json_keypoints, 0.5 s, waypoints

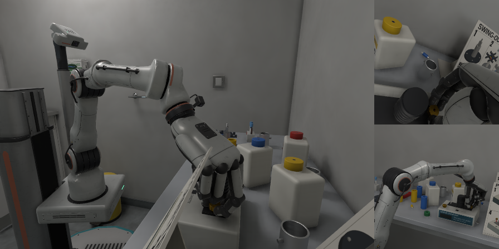R 564 -462 957, 0 2 -100, 71 -71 -1, 15, tips 17 48 176, 34 84 177, 9 85 177, -14 57 87, -30 57 79. Base. Camera 488 -845 1224, 4 97 -23, 100 -4 0
{"arm": {"points": [563.9, -464.3, 1076.8, 551.6, -449.7, 957.0, 576.6, -474.5, 956.6], "thumb": [17.0, 47.6, 175.9], "index": [34.2, 83.6, 177.2], "middle": [8.6, 84.7, 176.7], "ring": [-14.1, 57.3, 87.3], "little": [-30.0, 57.0, 78.8]}, "base": [0.0, 0.0, 0.000]}

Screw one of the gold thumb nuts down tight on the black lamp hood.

{"arm": {"points": [564.8, -463.4, 1077.6, 559.7, -454.0, 957.6, 569.5, -471.7, 957.6], "thumb": [27.5, 78.5, 164.4], "index": [30.7, 69.7, 172.0], "middle": [7.7, 72.3, 171.3], "ring": [-13.9, 58.9, 80.9], "little": [-30.3, 58.9, 73.4]}, "base": [0.1, -0.1, 0.000]}
